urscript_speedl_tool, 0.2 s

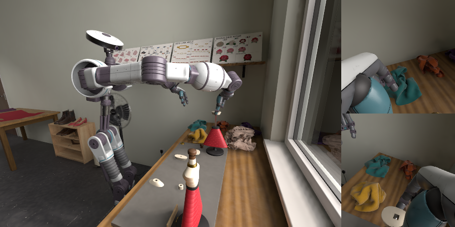R 303 258 1026, -28 95 11, 39 1 92, 22, tips 22 27 153, 23 85 155, 9 55 82. L 121 255 1353, 36 92 -14, -37 0 -93, 43, tips 22 -14 153, 22 -101 155, 9 -54 93. Base. Camera 1378, -1 25 97, 100 4 0

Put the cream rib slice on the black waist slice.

speedl(in_tool([-0.021, 0.001, 0.068, 0.00, 0.00, 0.00]), a=5) # right
rq_move(239) # right
set_thumb([0.000, 0.000, 0.000]) # right
set_index([0.000, 0.000, 0.000]) # right
set_middle([0.000, 0.000, 0.000]) # right
speedl(in_tool([0.000, 0.000, 0.000, 0.00, 0.00, 0.00]), a=5) # left
rq_move(163) # left
set_thumb([0.000, 0.000, 0.000]) # left
set_index([0.000, 0.000, 0.000]) # left
set_middle([0.000, 0.000, 0.000]) # left
set_base([0.000, 0.000, 0.00])
